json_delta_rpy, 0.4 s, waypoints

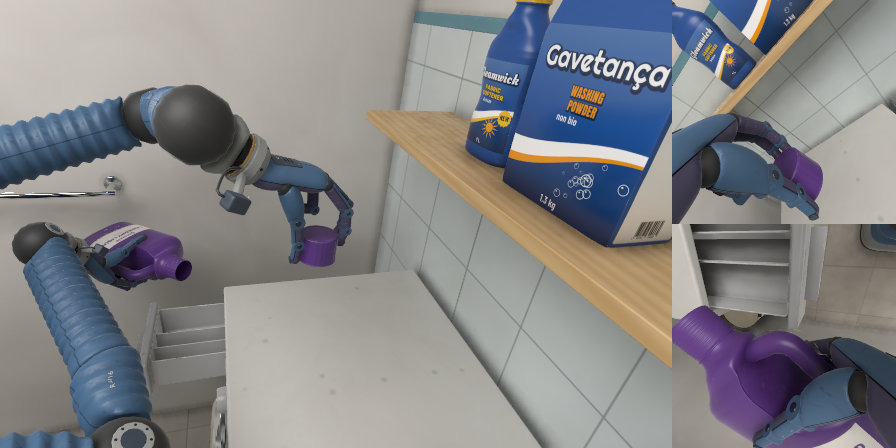R 443 418 106, 67 74 -10, -6 -8 -100, 83, tips 8 8 146, 25 103 142, 7 107 142, -10 110 136. L 766 -9 366, 24 7 -97, -94 -21 -25, 55, tips 15 -9 146, 24 -80 143, 6 -79 144, -10 -36 57. Camera 646 -496 675, 26 84 -48, 96 -25 8

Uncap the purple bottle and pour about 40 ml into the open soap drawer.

{"right": {"position": {"x": -0.6, "y": 0.3, "z": -0.6}, "rotation": {"roll": 0.1, "pitch": 0.1, "yaw": 0.0}, "grip": 0.58, "thumb": {"thumb_x": 8.6, "thumb_y": 52.1, "thumb_z": -4.9}, "index": {"index_x": -3.8, "index_y": -40.1, "index_z": -3.5}, "middle": {"middle_x": -0.6, "middle_y": -24.4, "middle_z": -1.4}, "ring": {"ring_x": -1.0, "ring_y": -13.0, "ring_z": 1.7}}, "left": {"position": {"x": -0.1, "y": -0.2, "z": 0.1}, "rotation": {"roll": 0.0, "pitch": 0.0, "yaw": -0.1}, "grip": 0.35, "thumb": {"thumb_x": 3.1, "thumb_y": -49.3, "thumb_z": -4.7}, "index": {"index_x": -4.0, "index_y": 33.4, "index_z": -10.1}, "middle": {"middle_x": -0.2, "middle_y": 31.0, "middle_z": -11.9}, "ring": {"ring_x": 0.5, "ring_y": 0.6, "ring_z": 0.5}}}
